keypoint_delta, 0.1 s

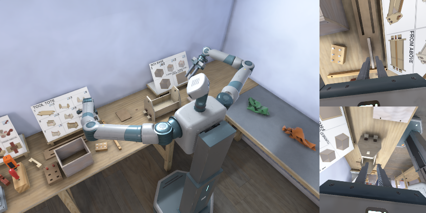R 273 1158 1503, -54 77 -34, 53 0 -85, 32. L -489 1391 1141, 0 100 0, -55 0 83, 22. Base. Camera 2342, 2 71 70, 100 -3 0

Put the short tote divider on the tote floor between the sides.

R500500500 L499512495 B500500500
